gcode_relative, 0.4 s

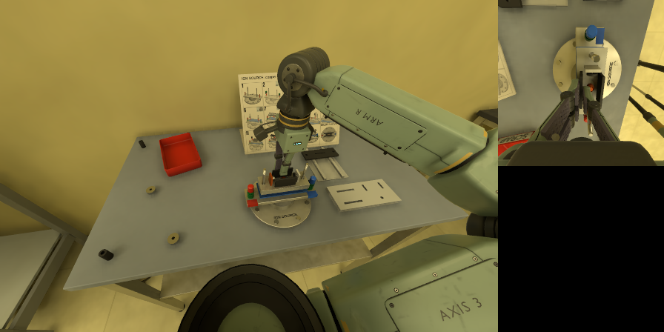R 570 -82 984, 1 0 -100, -98 -20 -1, 4. Base. Head 2 45. Camera 237 2 1329, 70 2 -71, 3 -100 0

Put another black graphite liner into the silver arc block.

G91 G1 X0.0 Y0.0 Z-0.8 A0.0 B0.0 C0.0 S19.0
